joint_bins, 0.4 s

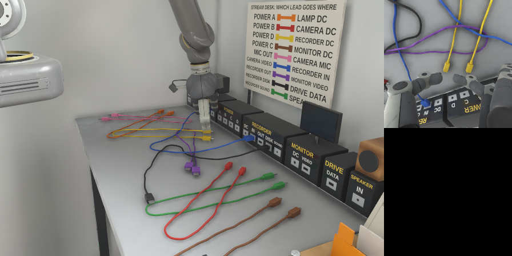R joints 13 44 6 110 -24 24 -45, 594 -89 910, 11 -5 -99, 69 72 4, 21, tips 0 -24 158, 30 121 160, 0 21 160, -30 125 157. Torso joints 879. Base. Camera -112 -824 1267, 62 71 -34, 75 -66 0

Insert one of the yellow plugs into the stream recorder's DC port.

116 139 118 128 130 115 144 36 128 128 128 128 129 128 128 128 128 128 128 128 128 128 128 128
